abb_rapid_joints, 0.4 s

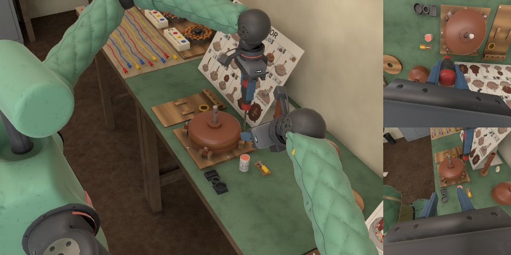R joints 108 61 -89 128 -53 51 -26, 575 -97 244, 2 77 -64, 100 -2 0, 46. L joints 113 39 -93 111 110 -94 -119, 676 88 214, 0 0 -100, 19 98 0, 29. Torso joints 443. Camera 59 -757 963, 35 68 -65, 89 -46 -1
T_ROB_R: MoveAbsJ [108.0,61.5,-88.7,128.4,-52.7,51.3,-26.5], vmax, fine, tool0;
T_ROB_R: g_MoveTo 46.4;
T_ROB_L: MoveAbsJ [112.7,38.8,-93.5,110.8,110.1,-93.6,-118.6], vmax, fine, tool0;
T_ROB_L: g_MoveTo 28.9;
Set_torso [443.0];

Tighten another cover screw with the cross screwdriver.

T_ROB_L: MoveAbsJ [117.4,38.4,-99.1,110.9,112.5,-89.8,-64.8], vmax, fine, tool0;
T_ROB_L: g_MoveTo 0.0;
